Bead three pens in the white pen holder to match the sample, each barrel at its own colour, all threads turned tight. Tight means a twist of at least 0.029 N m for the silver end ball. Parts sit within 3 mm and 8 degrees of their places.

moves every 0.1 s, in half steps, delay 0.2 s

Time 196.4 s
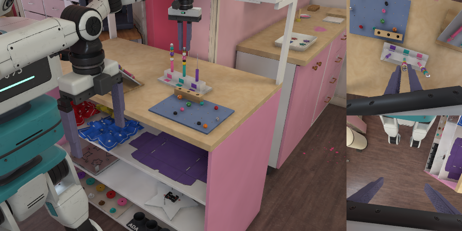C532 R455611403500600500556500583128e406551346 L512624585500600500403500523021e441566562

L500500500500394500500
L500500500501394498500e499500502
L500500500501394498500
L500500500500394500500
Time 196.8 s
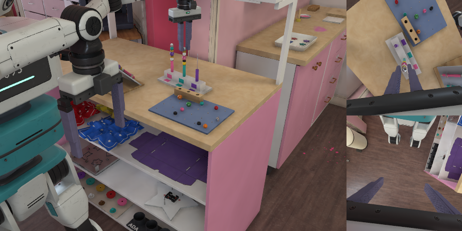C532 R455611403500600500556500583128e406551346 L511624585500600500416500446021e441565562

L500500500500400500500
L500500500500438500500
hold
hold
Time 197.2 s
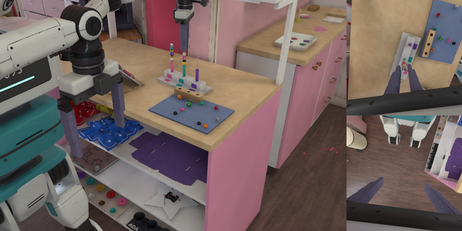C532 R455611403500600500556500583128e406551346 L511624585500600500475500403021e440565562

L500500500500500500500
hold
hold
L500500500500500500488
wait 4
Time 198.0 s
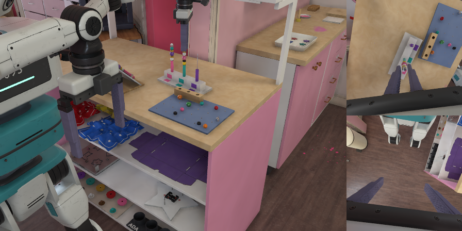C532 R455611403500600500556500583128e406551346 L511624585500600500479500402021e440564562

hold
L500502500500508500500
L500502500500546500500
L500502500500584500500e500510503
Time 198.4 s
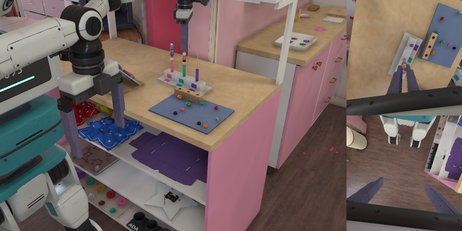C532 R455611403500600500556500583128e406551346 L511624585500600500478500402013e440564562

L500502500500602500500
L500502500500606500500
L502500501500606500500
L502502501500606500500
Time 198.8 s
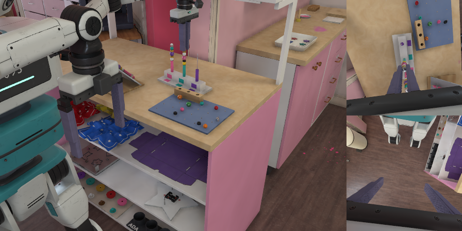C532 R455611403500600500556500583128e406551346 L511624585500600500425500434013e440566562

L502502501500606500500e502508501
L500500500500606500500
L500502500500606500500
L500502500500608500500
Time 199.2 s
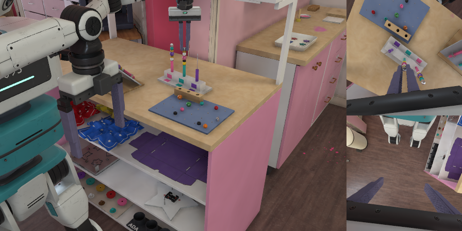C532 R455611403500600500556500583128e406551346 L511624585500600500400500508013e440566562

L500500500500608500500e502508501
L502500501500598500500
L502500501500560500500
L500500500500522500500
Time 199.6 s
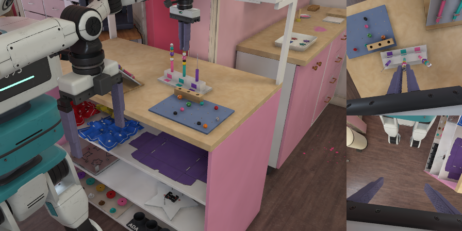C532 R455611403500600500556500583128e406551346 L511624585500600500437500578013e441567563

hold
hold
L500500500501500498510
L500500500501500498508
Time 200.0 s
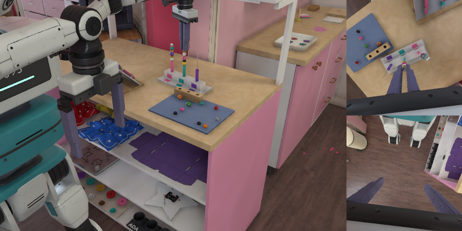C532 R455611403500600500556500583128e406551346 L511624585500600500452500588013e441568563

hold
hold
hold
hold
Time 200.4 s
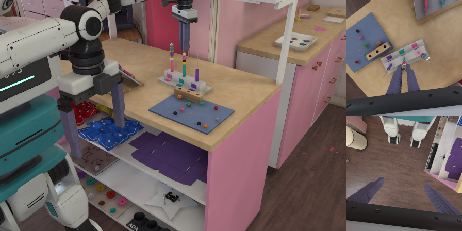C532 R455611403500600500556500583128e406551346 L511624585500600500452500588021e440567563

L500500500500492500500
L500500500499454502500
L500500500499414502500
L500502500500398500500
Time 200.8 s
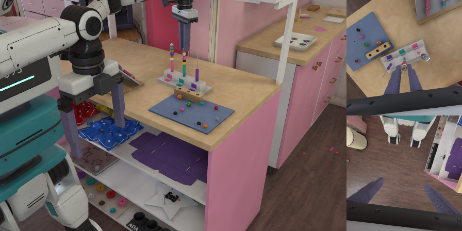C532 R455611403500600500556500583128e406551346 L511624585500600500446500584021e440567563

L500500500500394500500e496498499
L500500500500394500500
L501500498500394500500
L500500500500392500500e500500500
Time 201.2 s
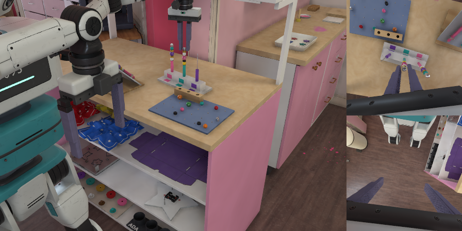C532 R455611403500600500556500583128e406551346 L511624585500600500403500523021e440566562

L500500500500392500500
L500500500500394500500
L500500500500394500500
L500500500501394498500e496500502
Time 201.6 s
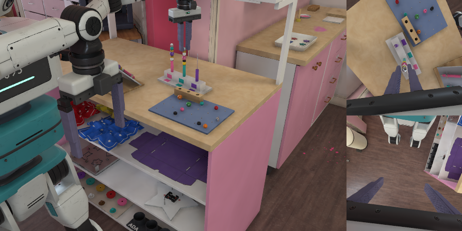C532 R455611403500600500556500583128e406551346 L511625585500600500416500445021e441566562

L500500500500400500500
L500500500500438500500
hold
L500500500500498500500
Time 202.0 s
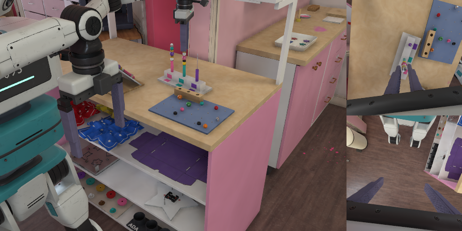C532 R455611403500600500556500583128e406551346 L511624585500600500476500403021e440565562

hold
L500500500500500500488
hold
hold
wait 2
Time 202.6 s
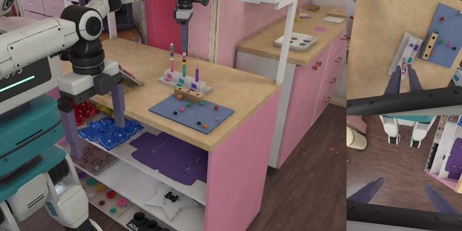C532 R455611403500600500556500583128e406551346 L511624585500600500479500402021e440565562

hold
L500500500500508500500
L500500500500546500500
L500500500500584500500
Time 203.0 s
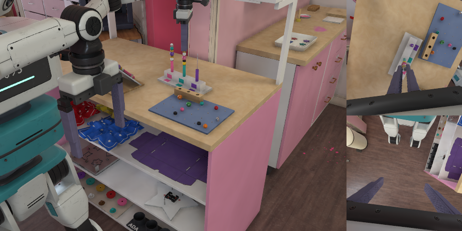C532 R455611403500600500556500583128e406551346 L511624585500600500479500402012e440565562

L500500500500602500500
L500500500500606500500
L500500500500606500500e503510502
L500500500500606500500
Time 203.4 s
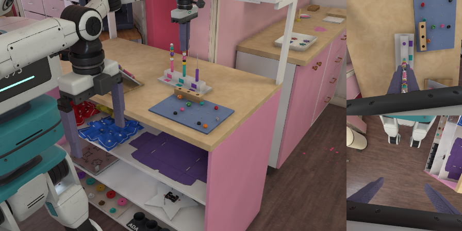C532 R455611403500600500556500583128e406551346 L511624585500600500432500426012e440565562

L500500500500608500500
L500500500500608500500
L502500501500606500500
L502500501500606500500e500508500
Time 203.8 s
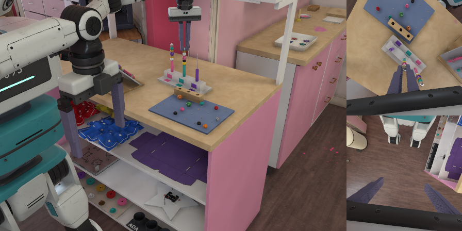C532 R455611403500600500556500583128e406551346 L511624585500600500400500498012e440566563

L500500500500606500500
L500500500500600500500
L500500500500562500500
L500500500500522500500
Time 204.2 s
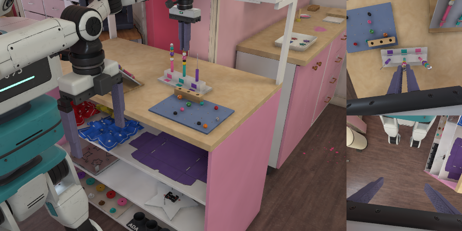C532 R455611403500600500556500583128e406551346 L511624585500600500430500571012e441567563

hold
hold
L500500500500498500510
L500500500500500500509
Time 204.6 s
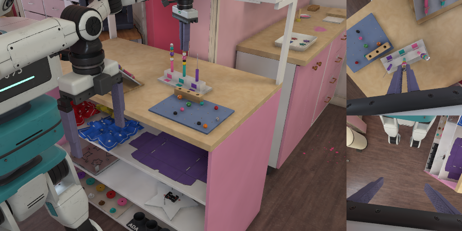C532 R455611403500600500556500583128e406551346 L511624585500600500452500588012e441567563

hold
hold
hold
hold
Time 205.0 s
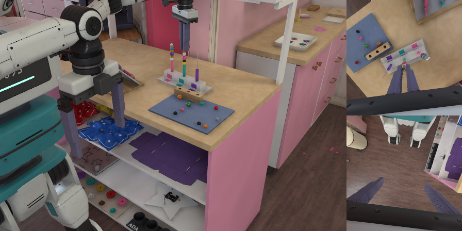C532 R455611403500600500556500583128e406551346 L511624585500600500452500588016e441567563

L500500500500492500500
L500500500500454500500
L500500500500414500500e497502500
L500500500500398500500
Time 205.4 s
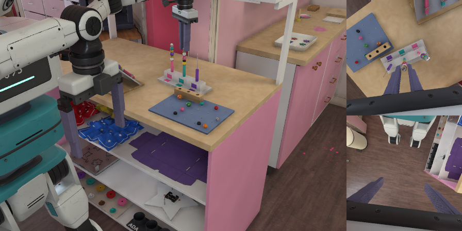C532 R455611403500600500556500583128e406551346 L511624585500600500450500587021e441567563

L500500500500394500500
L500500500500392500500
L500500500500394500500e500498500
L500500500500394500500
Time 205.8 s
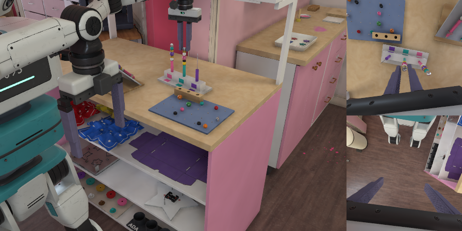C532 R455611403500600500556500583128e406551346 L511625585500600500406500533021e440567563

L500500500500392500500
L500498500500392500500
L500500500500394500500e500500500
L500500500500394500500
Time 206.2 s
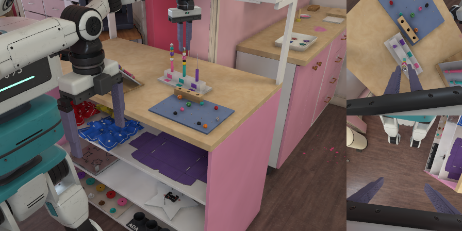C532 R455611403500600500556500583128e406551346 L511625585500600500411500454021e440566562

L501500498500402500500
L500500500501438498500
L500500500
L500500500500496500500
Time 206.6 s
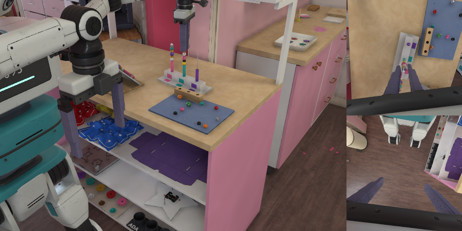C532 R455611403500600500556500583128e406551346 L511624585500600500470500405021e441565562

hold
hold
L500500500500502500488
hold
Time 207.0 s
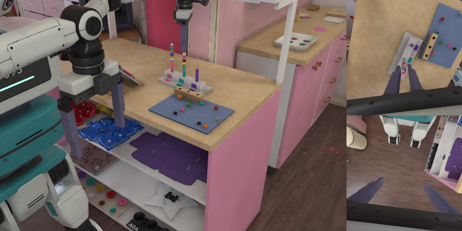C532 R455611403500600500556500583128e406551346 L511624585500600500480500402021e440564562

hold
hold
hold
hold
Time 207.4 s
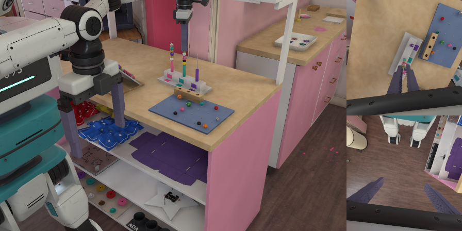C532 R455611403500600500556500583128e406551346 L511624585500600500479500402012e440564562

L500500500500508500497
L500500500500544500497
L500500500500584500497
L500500500500602500497e503510502
L500500500500606500497
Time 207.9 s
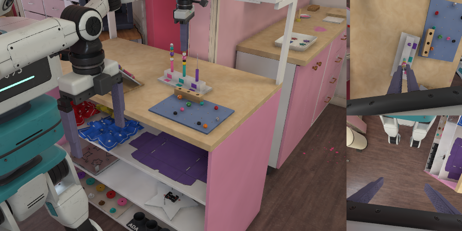C532 R455611403500600500556500583128e406551346 L511624585500600500457500410012e440565562

L500500500500606500505
L500500500500604500500
L500500500500604500500
L500500500500606500500e502508501
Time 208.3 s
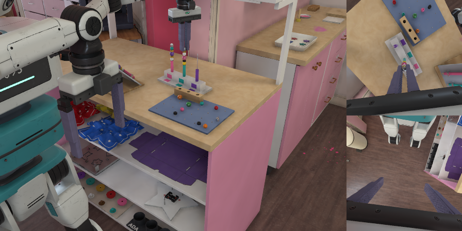C532 R455611403500600500556500583128e406551346 L511624585500600500405500468012e440566562

L500500500500606500500
L500500500500598500500
L500500500500562500500
hold
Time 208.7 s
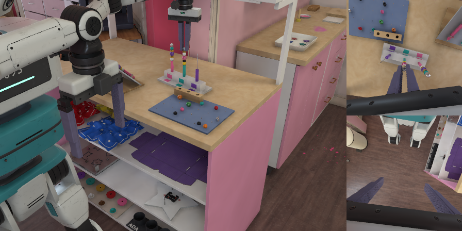C532 R455611403500600500556500583128e406551346 L511625585500600500410500545012e440567563

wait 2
L500500500500500500510
L502500501500500500509
hold
L500500500
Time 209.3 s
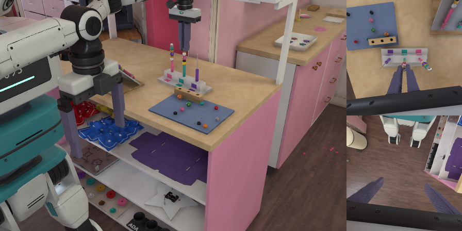C532 R455611403500600500556500583128e406551346 L511625585500600500420500560012e441567562

hold
hold
L500500500501482498500
L500500500500446500500
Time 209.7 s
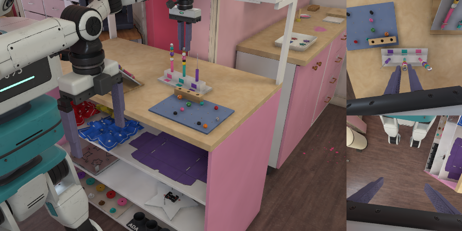C532 R455611403500600500556500583128e406551346 L511625585500600500420500560021e441567562

L500500500500422500500e504502501
L500500500500414500500
L500500500500414500500
L500500500500414500500
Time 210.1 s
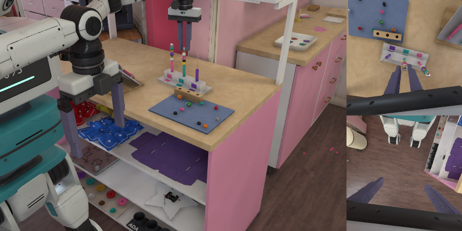C532 R455611403500600500556500583128e406551346 L512624585500600500404500529021e440567562

L500500500500414500500
L500500500500414500500e500498500
L500500500500432500500
L500500500500468500500
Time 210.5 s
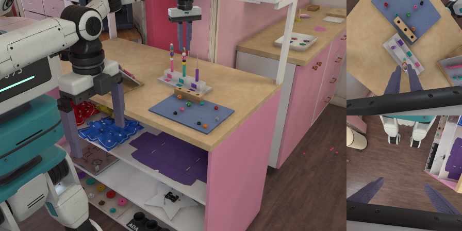C532 R455611403500600500556500583128e406551346 L511625585500600500406500465021e441566562

hold
hold
hold
L500500500500500500479
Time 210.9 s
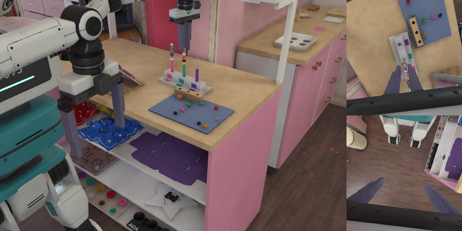C532 R455611403500600500556500583128e406551346 L511625585500600500421500438021e441566562

hold
hold
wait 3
L500500500500520500500
L500500500500558500500
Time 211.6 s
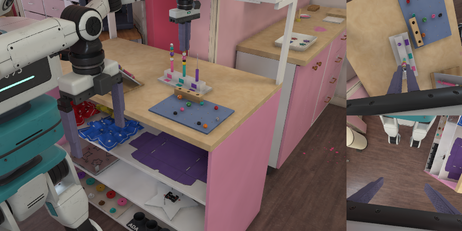C532 R455611403500600500556500583128e406551346 L511625585500600500422500438012e441566562

L500500500500584500500
L500500500500590500500e499510502
L500500500500590500500
L500500500500592500500
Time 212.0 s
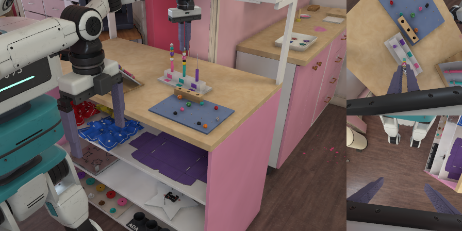C532 R455611403500600500556500583128e406551346 L511625585500600500404500471012e440566562

L500500500500572500500
L502500501500534500500
hold
hold
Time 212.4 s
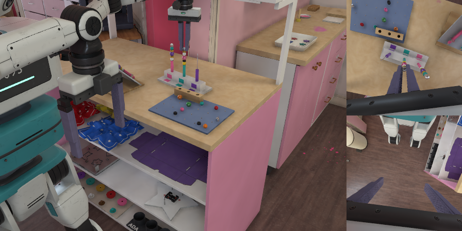C532 R455611403500600500556500583128e406551346 L511625585500600500406500533012e440567563

hold
L500500500501470498500
L500500500500446500500
L500500500500460500500
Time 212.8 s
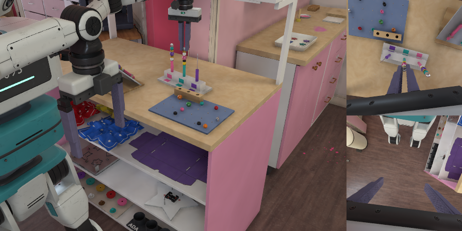C532 R455611403500600500556500583128e406551346 L511625585500600500407500536012e441567562

hold
hold
hold
L500500500500500500512
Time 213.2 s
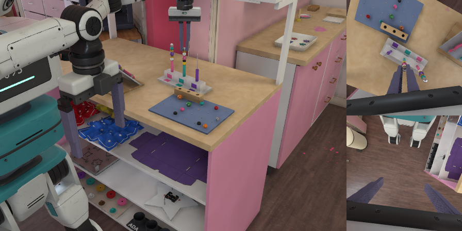C532 R455611403500600500556500583128e406551346 L511625585500600500401500510012e440566562

hold
hold
hold
L500492500
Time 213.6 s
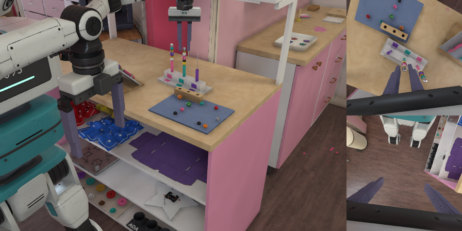C532 R455611403500600500556500583128e406551346 L511625585500600500401500510024e440566562

L500476500
L499470489
L496478472e490500503
L492498451
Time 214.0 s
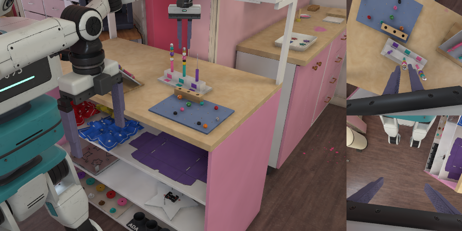C532 R455611403500600500556500583128e406551346 L511621584500600500401500510024e441566562

L490524429
L486544413
L484554409
L486556411
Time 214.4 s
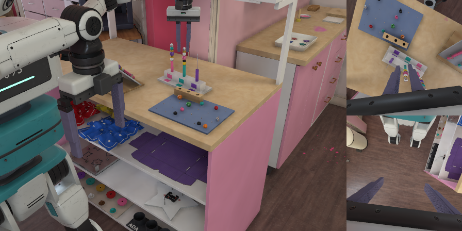C532 R455611403500600500556500583128e406551346 L509623572500600501401500510024e436565563

L486556411e489510504
L486556411
L486556411
L486554411
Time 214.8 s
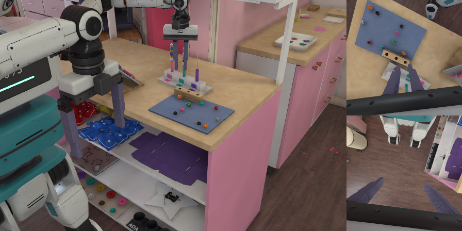C532 R455611403500600500556500583128e406551346 L506635552500600501401500510024e432566564

L486554411
L486554413
L487554416
L488544427
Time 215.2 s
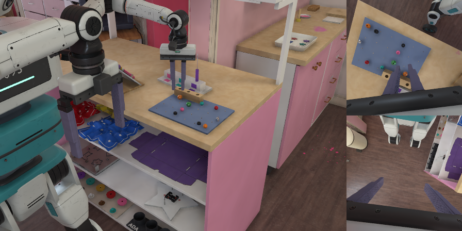C532 R455611403500600500556500583128e406551346 L503648533500600501401500510024e435567564

L491530450
L495516474
L499506489
hold
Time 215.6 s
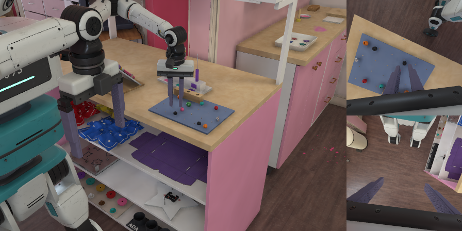C532 R455611403500600500556500583128e406551346 L500656519500600501401499510024e442569562

hold
L498514499
L497528500
L497534500
